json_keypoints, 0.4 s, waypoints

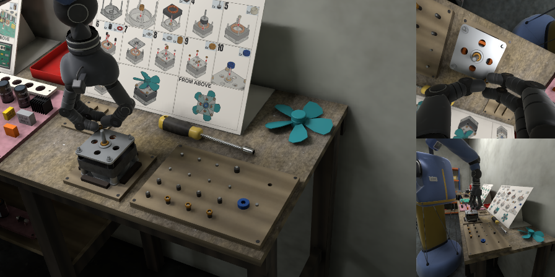R 603 62 65, -1 -1 -100, -97 23 1, 0, tips 0 -11 158, 15 11 160, -15 4 158. Camera 787 -917 766, 2 79 -62, 99 -9 -7
{"arm": {"points": [603.7, 62.7, 184.9, 612.4, 59.4, 64.8, 592.9, 63.9, 65.0], "thumb": [0.0, -11.2, 157.9], "index": [15.2, 10.7, 160.2], "middle": [-15.2, 4.3, 157.5]}}

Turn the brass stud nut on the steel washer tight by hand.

{"arm": {"points": [607.9, 59.7, 184.6, 613.0, 51.4, 64.5, 601.2, 67.6, 64.6], "thumb": [0.0, -3.6, 154.1], "index": [15.2, 2.7, 156.8], "middle": [-15.2, 3.0, 157.4]}}
